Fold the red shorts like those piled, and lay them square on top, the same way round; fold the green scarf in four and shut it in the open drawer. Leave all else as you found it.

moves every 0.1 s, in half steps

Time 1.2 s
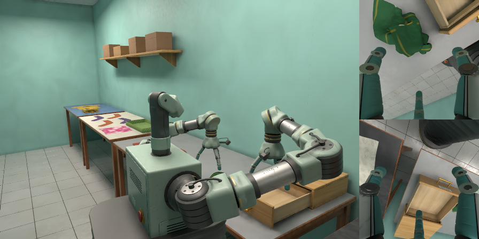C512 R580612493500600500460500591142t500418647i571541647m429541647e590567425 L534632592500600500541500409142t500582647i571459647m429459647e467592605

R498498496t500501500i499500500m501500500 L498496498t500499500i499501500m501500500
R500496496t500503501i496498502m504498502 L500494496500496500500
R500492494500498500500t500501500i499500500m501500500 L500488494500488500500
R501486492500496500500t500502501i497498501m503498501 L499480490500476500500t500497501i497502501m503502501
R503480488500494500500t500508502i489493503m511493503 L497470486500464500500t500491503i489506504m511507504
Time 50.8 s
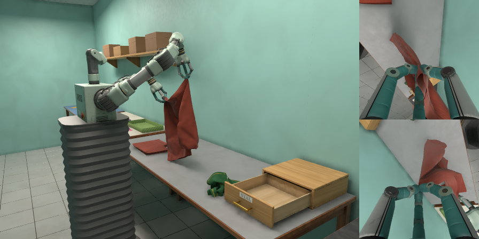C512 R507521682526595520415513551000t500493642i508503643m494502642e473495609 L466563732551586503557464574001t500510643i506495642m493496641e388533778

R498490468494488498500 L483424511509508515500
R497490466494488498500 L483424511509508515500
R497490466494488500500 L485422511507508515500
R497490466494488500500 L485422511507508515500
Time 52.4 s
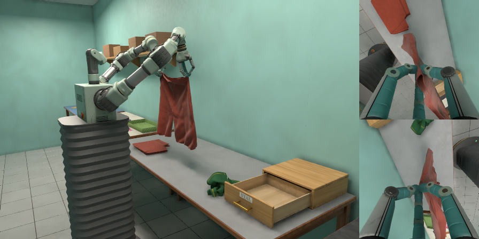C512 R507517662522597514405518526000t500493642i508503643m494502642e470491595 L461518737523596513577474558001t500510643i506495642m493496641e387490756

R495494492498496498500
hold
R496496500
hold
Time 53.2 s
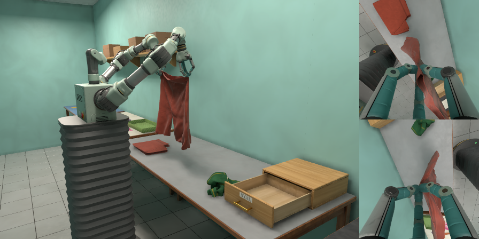C512 R507517661522596514405518525000t500493642i508503643m494502642e469491595 L461516737522597514577474558001t500510643i506495642m493496641e388488753

hold
hold
hold
hold
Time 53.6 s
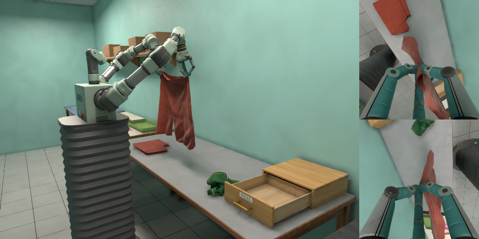C512 R507517661522596514405518525000t500493642i508503643m494502642e469491595 L461516737522597514577474558001t500510643i506495642m493496641e388488753

hold
hold
hold
hold
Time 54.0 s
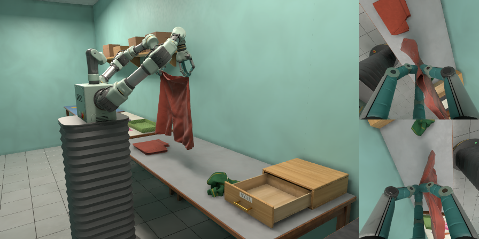C512 R507517661522596514405518525000t500493642i508503643m494502642e469491595 L461516737522597514577474558001t500510643i506495642m493496641e388488753

hold
hold
hold
hold
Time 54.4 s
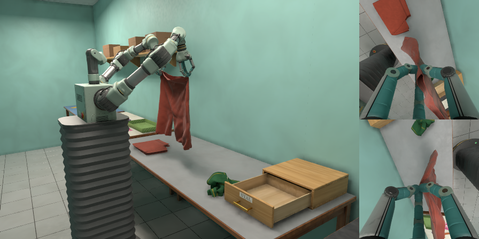C512 R507517661522596514405518525000t500493642i508503643m494502642e469491595 L461516737522597514577474558001t500510643i506495642m493496641e388488753

hold
hold
hold
hold
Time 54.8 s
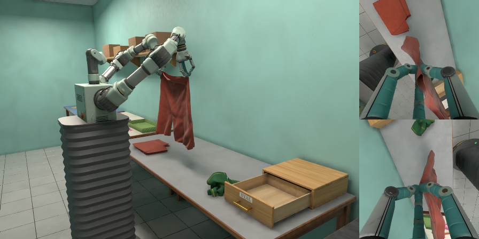C512 R507517661522596514405518525000t500493642i508503643m494502642e469491595 L461516737522597514577474558001t500510643i506495642m493496641e388488753

hold
hold
hold
hold
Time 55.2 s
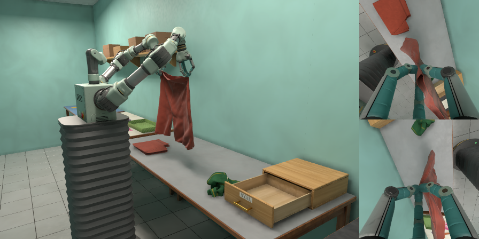C512 R507517661522596514405518525000t500493642i508503643m494502642e469491595 L461516737522597514577474558001t500510643i506495642m493496641e388488753

hold
hold
hold
hold
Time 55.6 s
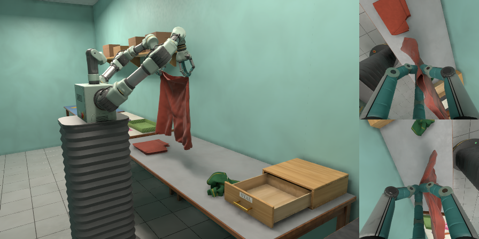C512 R507517661522596514405518525000t500493642i508503643m494502642e469491595 L461516737522597514577474558001t500510643i506495642m493496641e388488753

hold
hold
hold
hold
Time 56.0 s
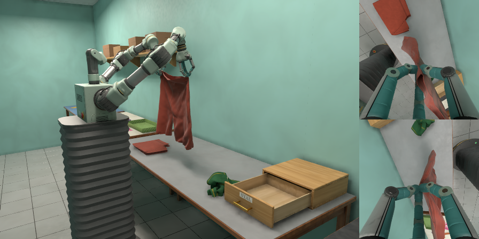C512 R507517661522596514405518525000t500493642i508503643m494502642e469491595 L461516737522597514577474558001t500510643i506495642m493496641e388488753

hold
hold
hold
hold
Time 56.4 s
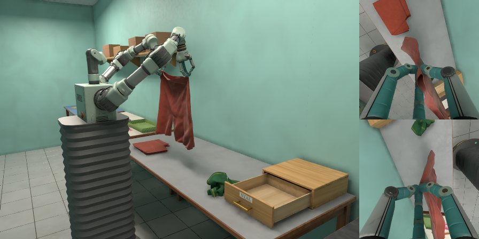C512 R507517661522596514405518525000t500493642i508503643m494502642e469491595 L461516737522597514577474558001t500510643i506495642m493496641e388488753

hold
hold
hold
hold
